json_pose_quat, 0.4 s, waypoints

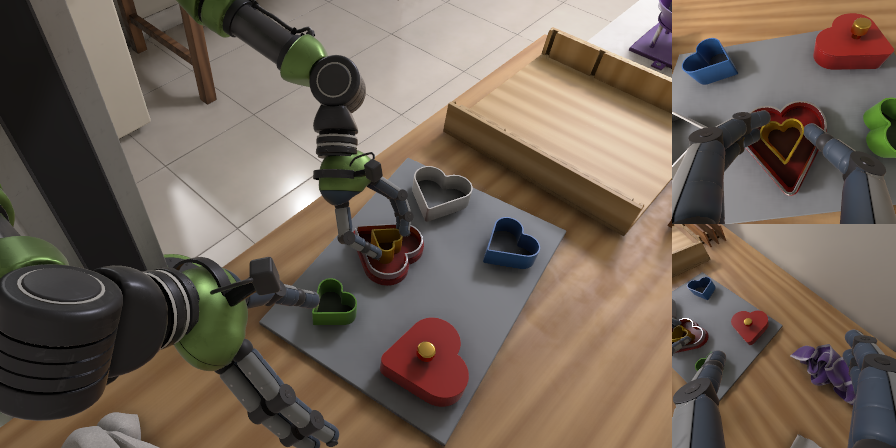R 583 -190 230, 62 34 -70, 57 -82 11, 126, tips 0 -75 146, 12 74 147, -12 74 147. L 526 113 50, 70 -8 -71, -27 -95 -15, 41, tips 0 31 145, 12 -23 145, -12 -33 147. Camera 721 -383 709, -32 56 -77, 86 50 0
{"right": {"position": [0.583, -0.190, 0.230], "rotation": [0.068, -0.874, -0.296, -0.380], "gripper": 0.126, "thumb": [0.000, -0.075, 0.146], "index": [0.012, 0.074, 0.147], "middle": [-0.012, 0.074, 0.147]}, "left": {"position": [0.526, 0.113, 0.050], "rotation": [0.019, -0.911, 0.155, -0.381], "gripper": 0.041, "thumb": [0.000, 0.031, 0.145], "index": [0.012, -0.023, 0.145], "middle": [-0.012, -0.033, 0.147]}}

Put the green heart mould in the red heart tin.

{"left": {"position": [0.526, 0.113, 0.051], "gripper": 0.050, "thumb": [0.000, 0.033, 0.145], "index": [0.012, -0.032, 0.146], "middle": [-0.012, -0.034, 0.147]}}
